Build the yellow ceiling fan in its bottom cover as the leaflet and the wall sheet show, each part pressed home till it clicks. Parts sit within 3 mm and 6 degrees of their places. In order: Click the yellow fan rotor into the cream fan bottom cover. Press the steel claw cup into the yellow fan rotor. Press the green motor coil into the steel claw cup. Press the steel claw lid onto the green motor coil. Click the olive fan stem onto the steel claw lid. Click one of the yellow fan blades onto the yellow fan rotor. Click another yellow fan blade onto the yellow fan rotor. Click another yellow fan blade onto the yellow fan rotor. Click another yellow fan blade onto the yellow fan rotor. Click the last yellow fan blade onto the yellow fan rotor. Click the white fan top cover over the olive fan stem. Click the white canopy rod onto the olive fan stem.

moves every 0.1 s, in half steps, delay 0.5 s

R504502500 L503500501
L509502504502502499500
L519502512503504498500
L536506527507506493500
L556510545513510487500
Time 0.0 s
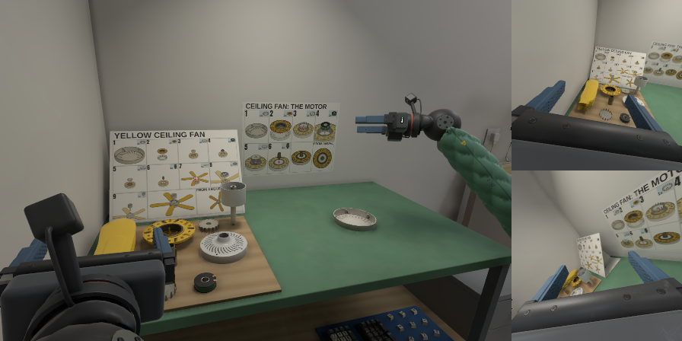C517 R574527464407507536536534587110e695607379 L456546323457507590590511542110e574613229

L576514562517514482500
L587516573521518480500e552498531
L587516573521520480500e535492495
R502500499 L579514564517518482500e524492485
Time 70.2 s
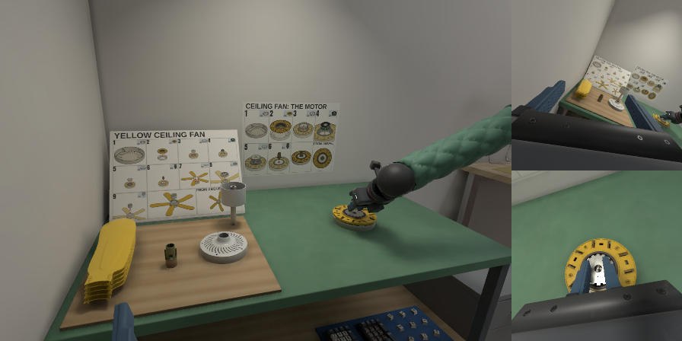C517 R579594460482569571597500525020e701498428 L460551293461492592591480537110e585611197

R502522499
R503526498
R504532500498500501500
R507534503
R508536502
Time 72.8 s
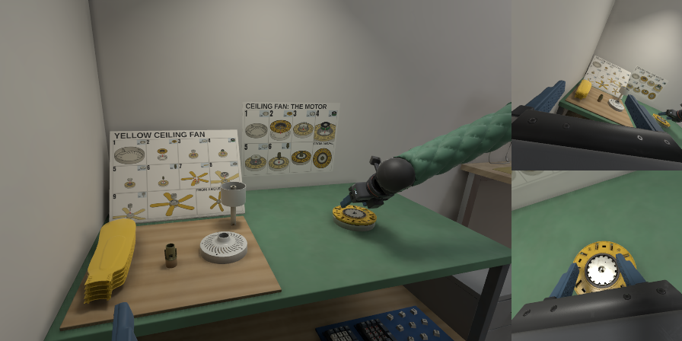C517 R577589459482568571597500525069e701497428 L460551293461492592591480537110e585611197

R404482447501478502500
R401490446501478502500
R401492446503476501500e405522533
R400496444503474501500e401520530
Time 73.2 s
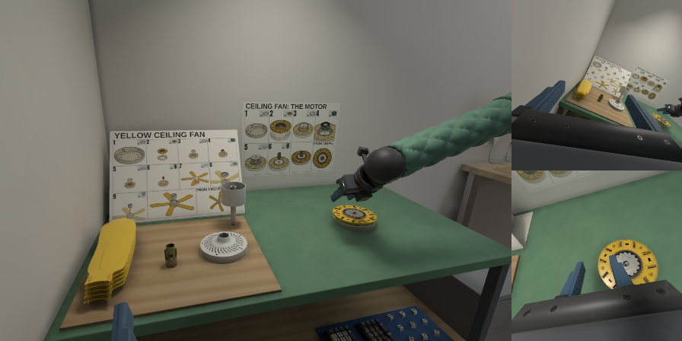C517 R563581451476568569595500532040e694498432 L460551293461492592591480537110e585611197

R403498445501474502500e405520525
R402500443501472502500e403520522
R403500445501472502500e403520518
R402500443502472503500e401522514
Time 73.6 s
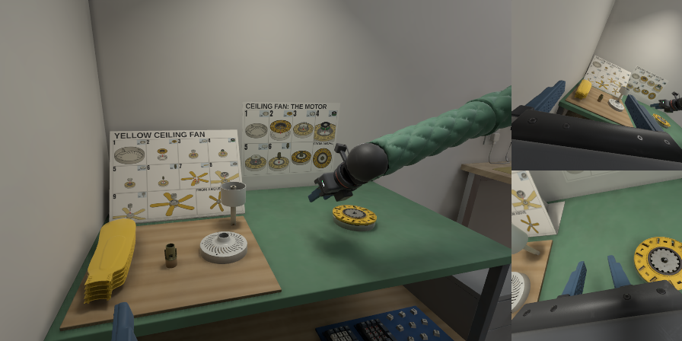C517 R542578440466568565589500546041e679503438 L460551293461492592591480537110e585611197

R404502444499474503500e400516513
R404502444499474503500
R403500442501474502500
R402500443502472503500
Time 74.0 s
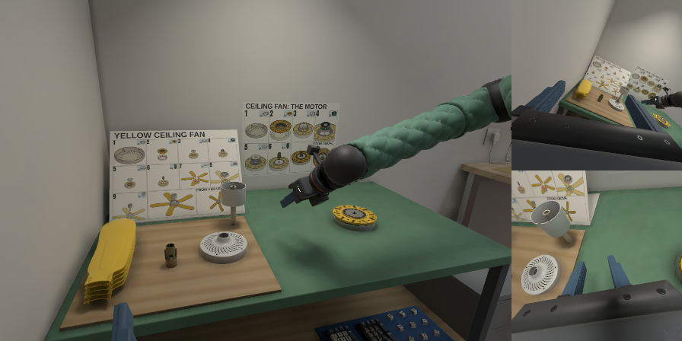C517 R521577428453566558578499563041e661506443 L460551293461492592591480537110e585611197

R401500442502472503500
R403502442501474502500
R402504440499474503500e390504493
R403508442499474503500
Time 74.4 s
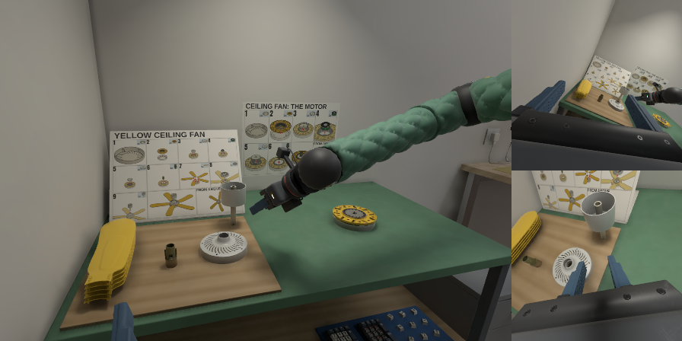C517 R502577417444566550566500575041e644510445 L460551293461492592591480537110e585611197

R408514446501478502500
R417516450501480502500
R433520459499486503500
R455518473499492503500
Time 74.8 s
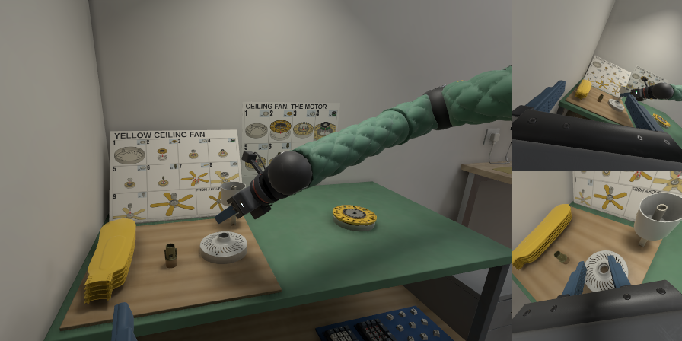C517 R478578404433564537549500587041e625512445 L460551293461492592591480537110e585611197

R477514486
R491508494500498500500
hold
hold
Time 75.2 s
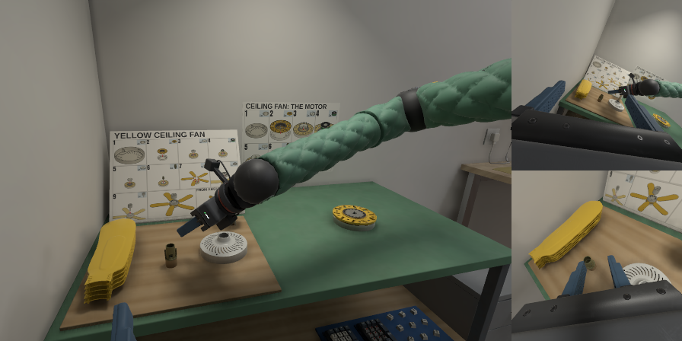C517 R459581393428564527535500594041e606514443 L460551293461492592591480537110e585611197

hold
R495510503
R489518505
R484530505
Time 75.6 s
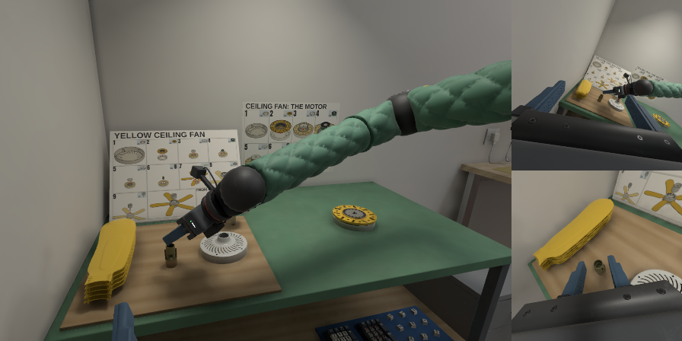C517 R454583390427563525532500595041e600516441 L460551293461492592591480537110e585611197

R486538504
R492538502
R501528502
R504514500
hold
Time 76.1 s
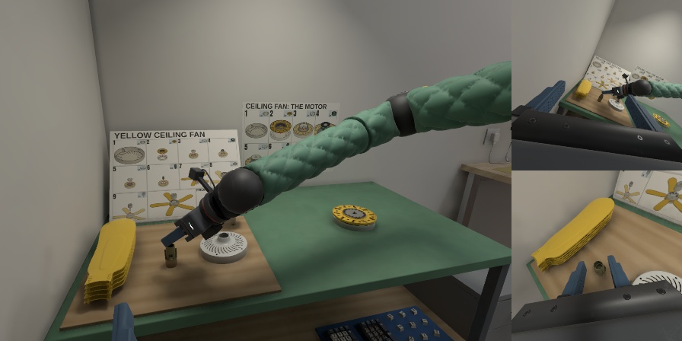C517 R452585390427563525532500595041e598517440 L460551293461492592591480537110e585611197

R503500501
R503502501500500500467
hold
hold
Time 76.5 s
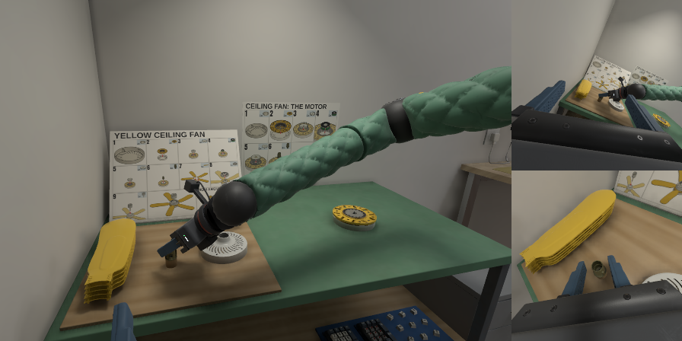C517 R450592391427563525532500595041e597521438 L460551293461492592591480537110e585611197

hold
hold
hold
R503498501
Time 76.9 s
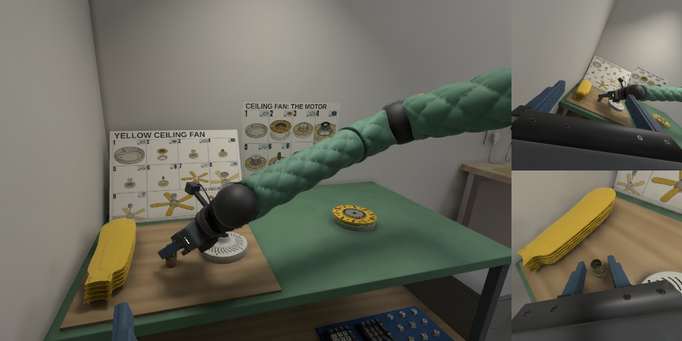C517 R450593391427563525532500595041e597522438 L460551293461492592591480537110e585611197

R503492501
R503482501
R503470501
R503462501
R502466499
R502476499
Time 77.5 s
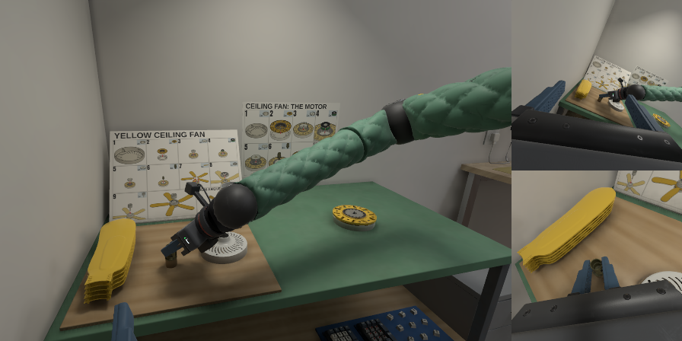C517 R450593391427563525532500595020e597522438 L460551293461492592591480537110e585611197

R501488502
hold
R503500501
hold
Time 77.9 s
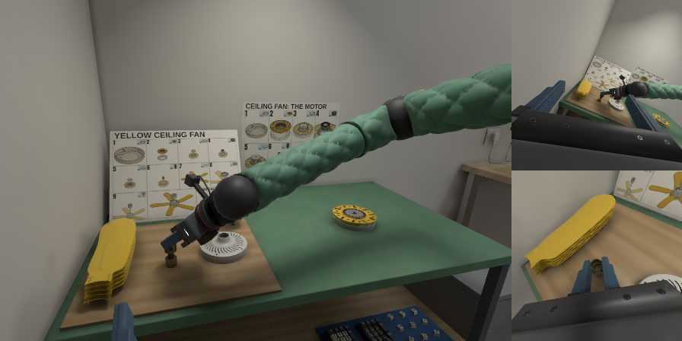C517 R450587391427563525532500595020e597518439 L460551293461492592591480537110e585611197

hold
hold
hold
R503498501
